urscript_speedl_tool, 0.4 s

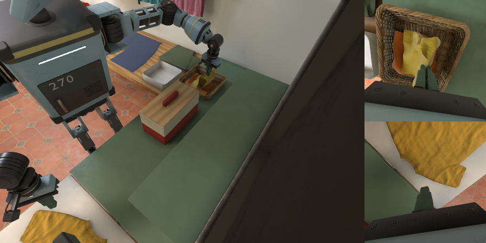R -424 648 171, 6 99 -12, -93 1 -38, 0. L 172 702 968, -7 100 4, 79 8 -61, 3. Base. Camera 817, 1 78 63, 100 -1 0

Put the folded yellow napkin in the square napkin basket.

speedl(in_tool([0.000, 0.000, 0.000, 0.00, 0.00, 0.00]), a=5) # right
rq_move(255) # right
speedl(in_tool([0.001, 0.051, 0.047, 0.03, 0.00, 0.00]), a=5) # left
rq_move(244) # left
set_base([0.000, 0.000, 0.000])
